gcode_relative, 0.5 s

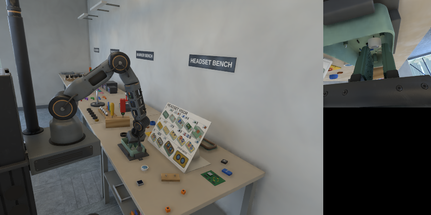R 400 -29 63, -1 48 -88, -99 13 9, 19. Base. Camera -127 -914 610, 61 74 -29, 78 -63 5

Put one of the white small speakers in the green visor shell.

G91 G1 X-2.2 Y-7.3 Z-16.3 A-0.5 B-0.1 C0.2 S16.9
